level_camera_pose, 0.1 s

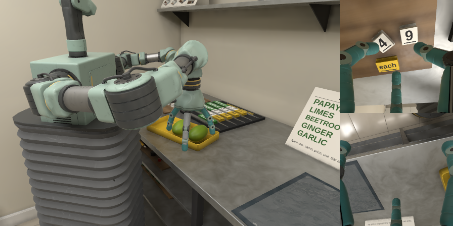R 58 335 689, 0 100 0, 21 0 98, 142, tips 0 -82 147, 71 41 147, -71 41 147. L 3 433 1480, 0 100 0, 83 0 -56, 62, tips 0 39 147, 33 -20 146, -34 -19 146. Base. Camera 523, 0 36 93, 100 0 0
R514584422500600500521500598142t500500500i500500500m500500500 L501608620500600500583500444062t500500500i500500500m500500500 B500500500

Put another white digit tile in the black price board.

R515584422 L496612627500600500591500459062i499500500m500499500
